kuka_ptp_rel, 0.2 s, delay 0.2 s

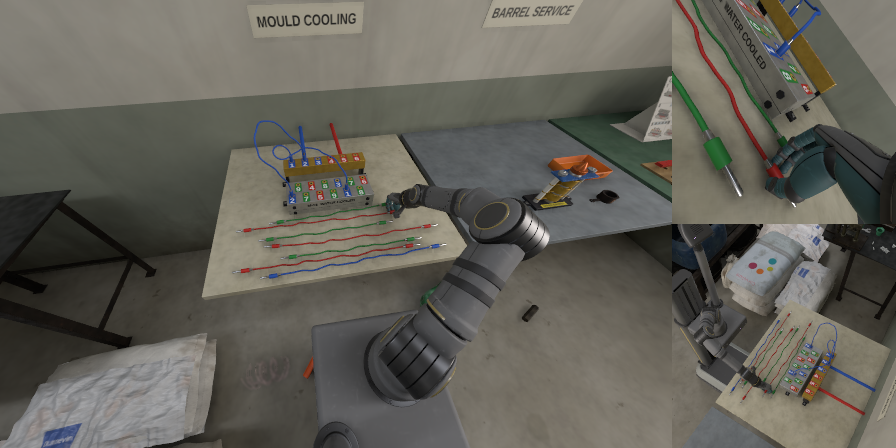R joints 57 52 43 94 -28 13 -28, 568 -162 13, 5 -8 -100, 97 25 3, 14, tips 12 24 104, 20 51 106, 5 51 105. Torso joints 558. Base. Head -9 52. Camera 13 146 675, 62 -9 -78, -15 -99 0

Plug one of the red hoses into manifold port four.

PTP_REL {A1 -0.45, A2 0.44, A3 -0.40, A4 -0.30, A5 -0.10, A6 -0.27, A7 0.05}
GRIP(10.0)
SET_thumb({thumb_x 0.8, thumb_y 3.7, thumb_z 0.1})
SET_index({index_x -0.7, index_y -2.3, index_z -0.6})
SET_middle({middle_x 1.0, middle_y 1.9, middle_z 0.2})
